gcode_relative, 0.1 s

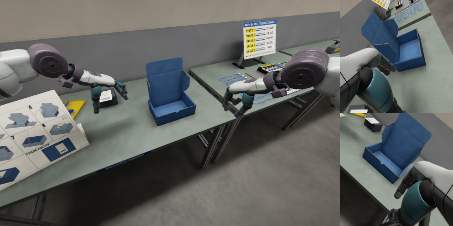R 603 -269 210, -1 0 -100, 80 60 -1, 16, tips 21 33 153, 23 83 155, 9 55 93. L 656 266 209, 1 0 -100, -71 70 -1, 119, tips 21 14 152, 29 -127 154, 6 -130 154. Base. Camera 202 -1 585, 72 0 -70, 0 -100 0

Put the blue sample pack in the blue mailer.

T1 G91 G1 X0.0 Y0.0 Z0.0 A0.0 B0.0 C0.0 S15.6
M100 (base) -1.6 17.3 -1.2
